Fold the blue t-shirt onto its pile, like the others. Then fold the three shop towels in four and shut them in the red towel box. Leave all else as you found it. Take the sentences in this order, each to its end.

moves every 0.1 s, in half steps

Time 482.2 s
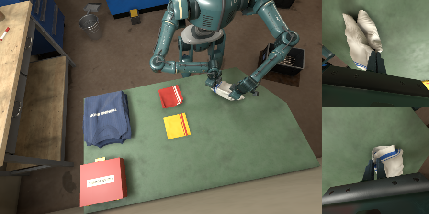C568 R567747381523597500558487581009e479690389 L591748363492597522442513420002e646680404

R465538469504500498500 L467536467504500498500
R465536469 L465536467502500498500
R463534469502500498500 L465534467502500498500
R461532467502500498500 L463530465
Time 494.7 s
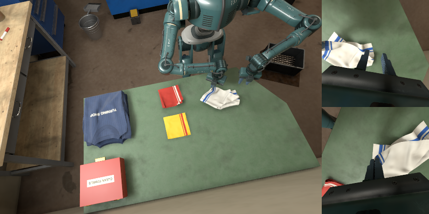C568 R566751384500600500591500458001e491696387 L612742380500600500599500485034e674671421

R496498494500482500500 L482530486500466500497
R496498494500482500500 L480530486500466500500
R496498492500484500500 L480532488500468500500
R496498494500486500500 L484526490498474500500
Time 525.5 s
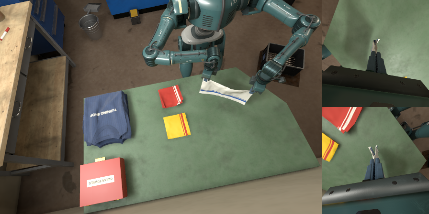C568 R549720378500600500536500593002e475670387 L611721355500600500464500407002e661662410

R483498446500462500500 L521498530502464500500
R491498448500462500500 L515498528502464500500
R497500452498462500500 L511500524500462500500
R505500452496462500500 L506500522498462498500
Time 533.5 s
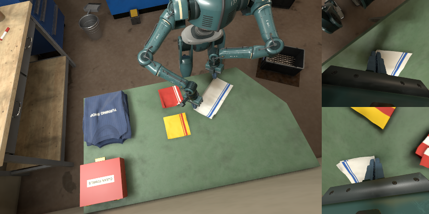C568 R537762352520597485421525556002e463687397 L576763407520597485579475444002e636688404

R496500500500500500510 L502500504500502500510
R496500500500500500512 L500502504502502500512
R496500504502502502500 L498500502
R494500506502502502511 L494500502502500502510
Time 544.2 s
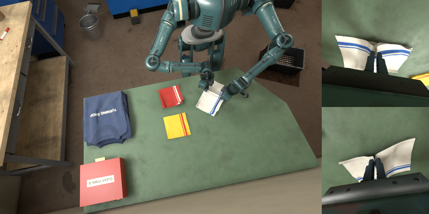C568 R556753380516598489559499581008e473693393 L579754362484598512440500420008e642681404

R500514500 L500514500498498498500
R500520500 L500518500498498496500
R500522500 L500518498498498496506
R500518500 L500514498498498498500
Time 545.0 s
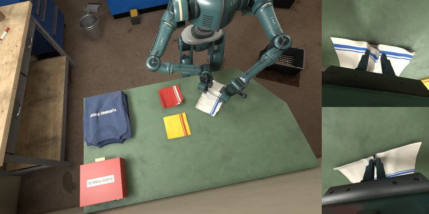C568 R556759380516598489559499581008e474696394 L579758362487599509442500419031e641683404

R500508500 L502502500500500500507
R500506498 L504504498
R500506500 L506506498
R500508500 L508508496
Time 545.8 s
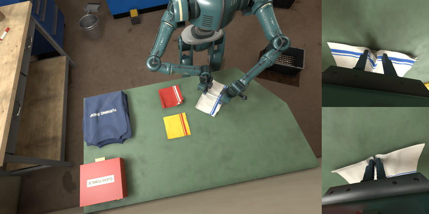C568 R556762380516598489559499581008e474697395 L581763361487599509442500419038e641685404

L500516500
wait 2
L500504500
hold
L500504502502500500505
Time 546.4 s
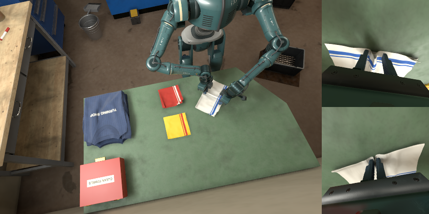C568 R556762380516598489559499581008e474697395 L581764361487599509442500419038e640686405

hold
hold
hold
L500504500500500500508
hold
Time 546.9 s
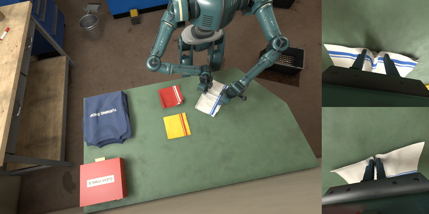C568 R556762380516598489559499581008e474697395 L581764361487599509442500419051e640686405

L500504502502500500509
hold
L500504502500500500508
hold
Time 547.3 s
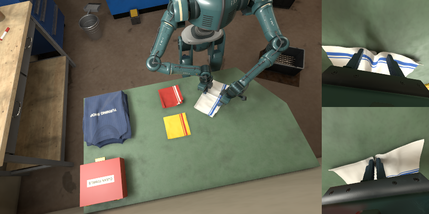C568 R556762380516598489559499581008e474697395 L581764361487599509442499419067e641687405

L502504500502500500509
hold
L500504502500500498504
L500504502500500498500
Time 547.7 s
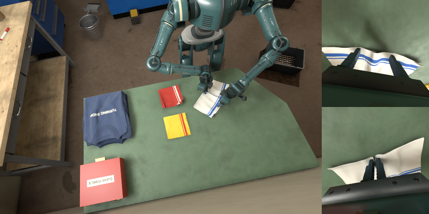C568 R556762380516598489559499581008e474697395 L581764361487599509442500419080e641687405

hold
hold
L500504502502500500490
L500504502502500500490
L500504502502500500490
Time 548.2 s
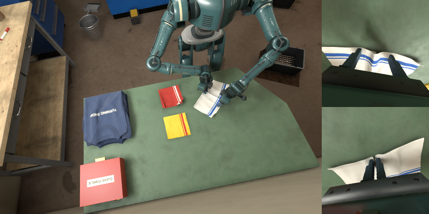C568 R556762380516598489559499581008e474697395 L581764361487599509442499419070e641687405

hold
hold
L502504502502500500490
L502504502502500500490
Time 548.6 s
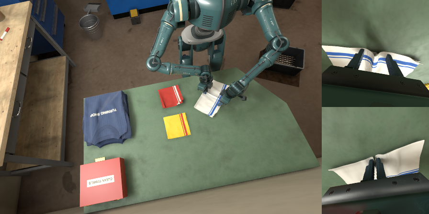C568 R556762380516598489559499581008e474697395 L581764361487599509442499419059e641687405

L502504502500500498503
hold
L500504502502500500500
L500504502502500500490
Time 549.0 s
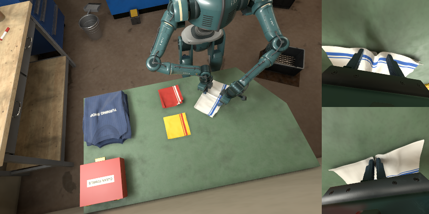C568 R556762380516598489559499581008e474697395 L581764361487599509442499419063e641687405

L500504502502500500490
hold
hold
L502504502502500500490
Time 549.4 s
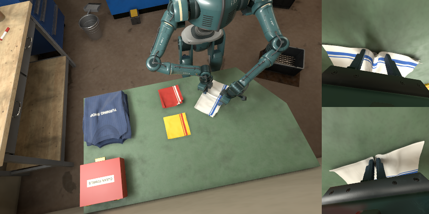C568 R556762380516598489559499581008e474697395 L581764361487599509442499419054e641687405

L502504502500500500490
hold
L500504502502500498503
hold
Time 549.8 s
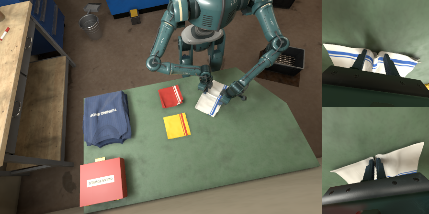C568 R556762380516598489559499581008e474697395 L581764361487599509442499419047e641687405

L500504500502500500490
L502504502500500500490
L502504502
hold
L500504502502500500490
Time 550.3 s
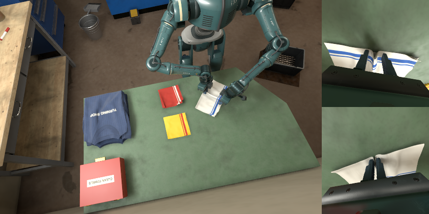C568 R556762380516598489559499581008e474697395 L581764361487599508442499419037e641687405

L500504502502500500490
L500504502502500500490
hold
hold
hold
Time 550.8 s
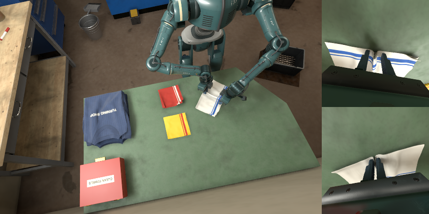C568 R556762380516598489559499581008e474697395 L581764361487599509442499419028e641687405

L502504502500500498497
L502504502500500498503
L500504502502500500500
L500504500502500500490
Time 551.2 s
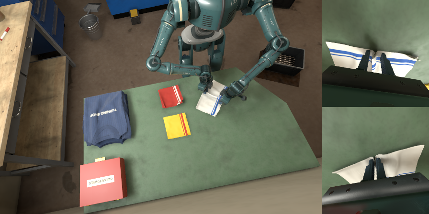C568 R556762380516598489559499581008e474697395 L581764361487599509442500419030e640687405

L500504502502500500490
L502504502500500500490
L502504502
L502504502502500500503
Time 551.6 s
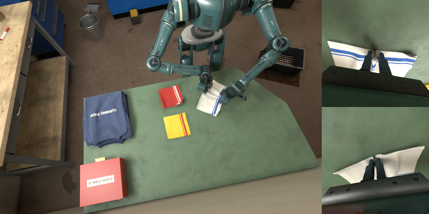C568 R556762380516598489559499581008e474697395 L581764361487599509442499419019e641687405

L500504502502500500492
L500504502500500498490
L500504502500500498490
L502504502502500500500
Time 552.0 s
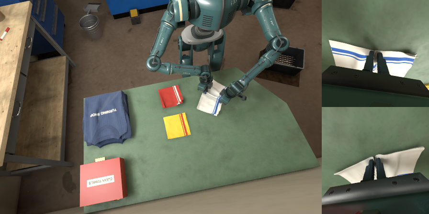C568 R556762380516598489559499581008e474697395 L581764361487599509442500419012e640687405

L502504502502500500494
L502504502502500500494
hold
L500504500
hold
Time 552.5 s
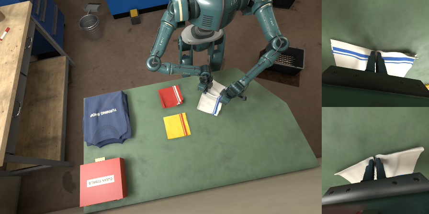C568 R556762380516598489559499581008e474697395 L581764361487599509442500419004e640687405

hold
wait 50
R500492500e502490494 L500496500
R500482500 L500488500
R500470500 L500476500500502502500e508482498
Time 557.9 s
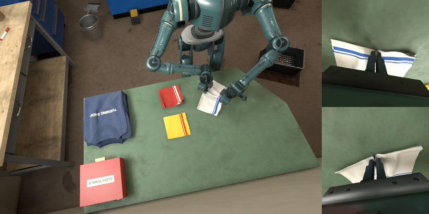C568 R556760380516598489559500581008e474695394 L581763361487599510442500419004e641686404

R500462500 L500466500502502504500
R502456500 L500462500
R502458500 L500464500502502502500
R500468500 L500470500502502502500
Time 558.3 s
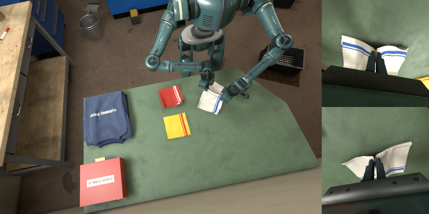C568 R557751380516598489559500581008e473692392 L581755361485598511441500420004e643682404

R500478500 L500478500
R500488500
L500498500
hold
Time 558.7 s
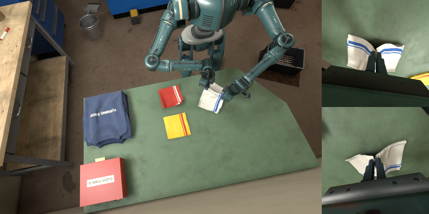C568 R556748380516598489559500581008e473690392 L581753361485598511440500420004e643681404

hold
R500488500 L500488500
R500474498 L500474500
R500458498 L500456500500498500500
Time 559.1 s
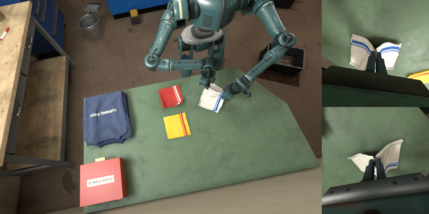C568 R556744380516598489559500581008e473689392 L581749361485598511441500420004e644680404

R498446498500498500500 L502444500
R500440496500496500500 L502442500500496500500e510466498
R502442496500496500500 L502444500500496500500e506464496
R502446494500494500500 L504446498500494500500
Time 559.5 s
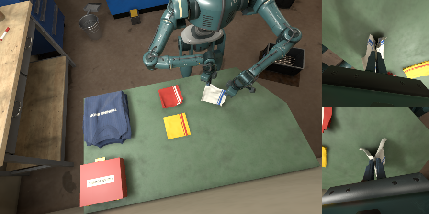C568 R556731379516598489557500582008e473684390 L581736361484598511443500418004e646673404

R504448492500490500500 L506448498500490500500
R508448484500484500500 L512450496500484500500
R513450476500480500500 L520452494500480500500
R517454468500478500500 L528454489502478500500
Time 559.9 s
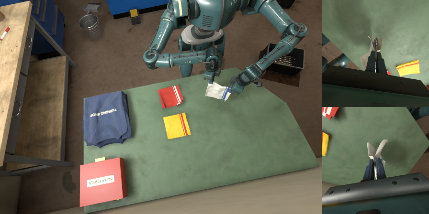C568 R558720375517598491546500589008e474678388 L585725360483598509454500411004e649668404

R519458466500478500500 L532456487502478500500
R517466470500484500500 L528466491500482500500
R512478480500488500500 L520478494500488500500
R506490490 L510490496
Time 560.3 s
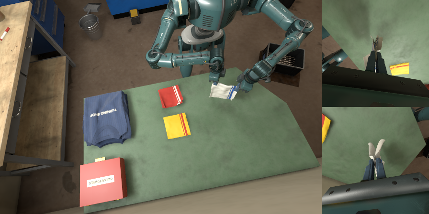C568 R562713369518598494535500594008e479675385 L590718358482598507465500406004e653664406

hold
R500500498
hold
R500500500
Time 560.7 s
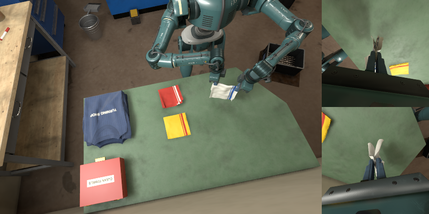C568 R562713369518598493535500594008e479674385 L590718358482598507465500406004e653664406

hold
hold
hold
hold
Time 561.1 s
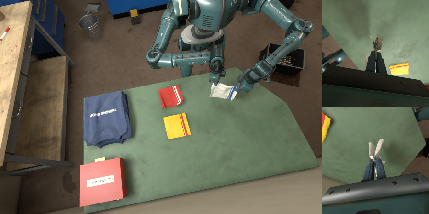C568 R562713369518598493535500594008e479674385 L590718358482598507465500406004e653664406

hold
hold
hold
hold
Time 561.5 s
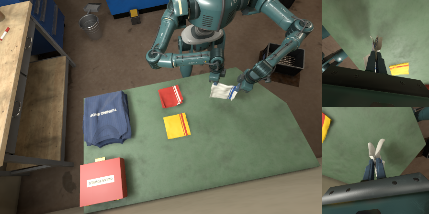C568 R562713369518598493535500594008e479674385 L590718358482598507465500406004e653664406

hold
hold
hold
hold
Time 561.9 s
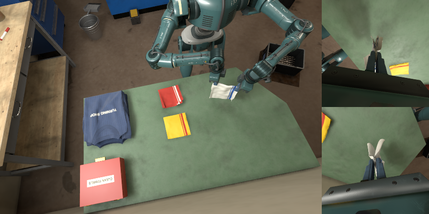C568 R562713369518598493535500594008e479674385 L590718358482598507465500406004e653664406

hold
hold
hold
hold
hold
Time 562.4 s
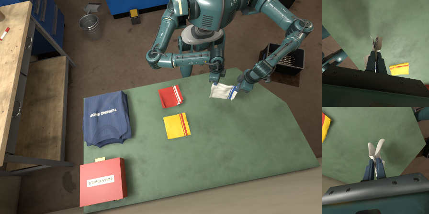C568 R562713369518598493535500594008e479674385 L590718358482598507465500406004e653664406

hold
hold
hold
hold
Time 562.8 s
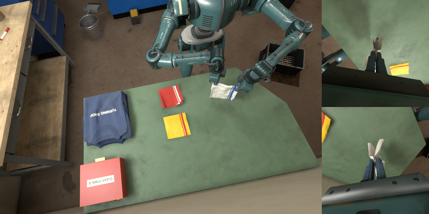C568 R562713369518598493535500594008e479674385 L590718358482598507465500406004e653664406

hold
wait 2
B500498500
B500495500
L500500500 B500492500
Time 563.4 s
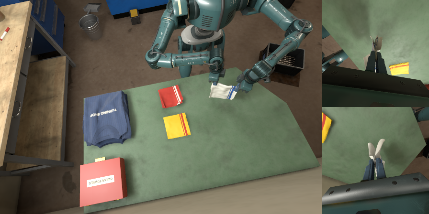C568 R561713369518598493535500594008e478674385 L589718358482598507465500406004e652664406

B500490500
B500488500
B500485500
B500482500
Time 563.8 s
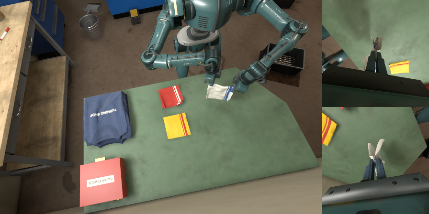C568 R555713368518598493535500594008e473674384 L583718356482598507465500406004e647664405

B500480500
B500478500
B500476499
B499474499
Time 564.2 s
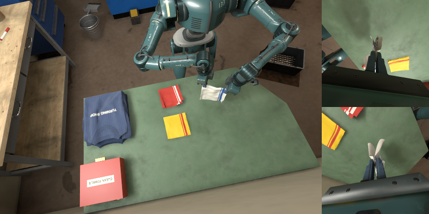C568 R544713366518598493535500594008e463674383 L573718355482598507464500407004e638664403

B499472500
B500470500
B500468500
B500466500
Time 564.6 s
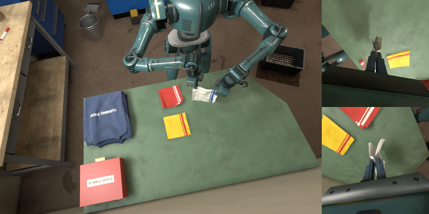C568 R533713364518598493535500594008e450674381 L561718353482598507464500407004e625664401

B500465500
B500464500
B500464500
B500463499
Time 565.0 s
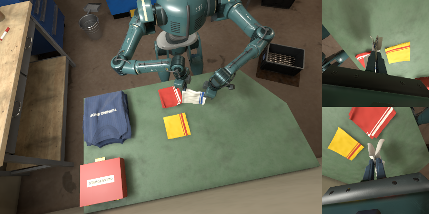C568 R517713362518598493535500594008e434674378 L546718350482598507464500407004e609664399

B499462499
B499461500
B500461500
B500460500
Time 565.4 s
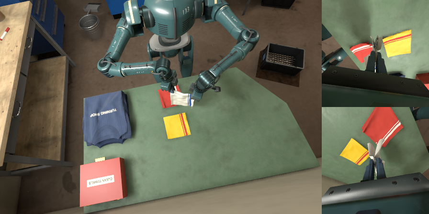C568 R498713359518598493536500593008e417674376 L526718347482598507464500407004e592664396

B500461500
B500461500
B500462499
B500462499
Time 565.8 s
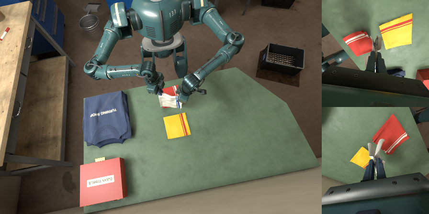C568 R481713356518598493536500593008e400674373 L509718344482598507464500407004e575664393

B499463500
B499464500
B500465500
B500466500
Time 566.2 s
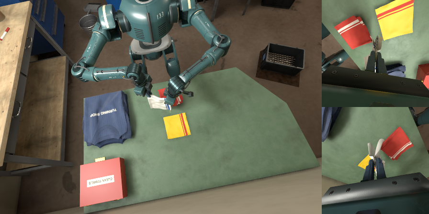C568 R465713353518598493536500593008e384674370 L493718342482598507464500407004e559664391

B500468500
B500470500
B500471500
B500473500
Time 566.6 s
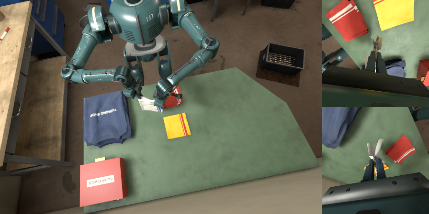C568 R452713351518598493536500593008e371674368 L480718340482598507464500407004e545664388

B500475499
B500477499
B500479500
B500482500
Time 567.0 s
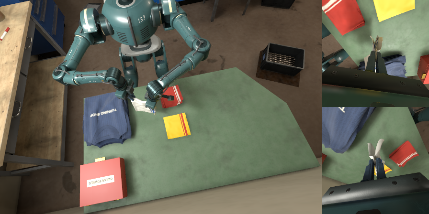C568 R443713350518598493536500593008e360674367 L471718338482598507464500407004e535664387

B499484500
B499487500
B500489500
B500492500
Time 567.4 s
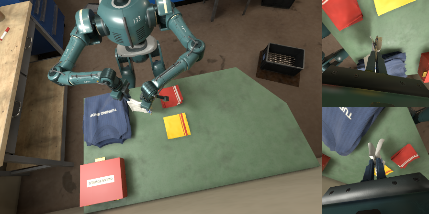C568 R437713349518598493536500593008e354674366 L465718338482598507464500407004e529664386

B500494500
hold
hold
hold
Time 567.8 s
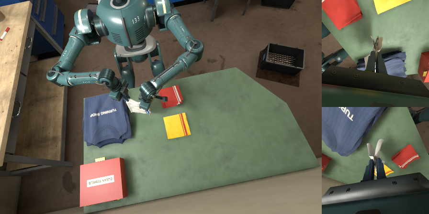C568 R435713349518598493536500593008e353674366 L464718337482598507464500407004e527664386

hold
hold
hold
hold
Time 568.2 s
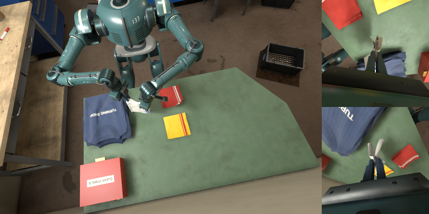C568 R435713349518598493536500593008e353674366 L464718337482598507464500407004e527664386

hold
R506500478498494500500 L506500488498494500500
R511502452496488500500 L513500474496488500500
R518504424494482502500 L523502457494482500500
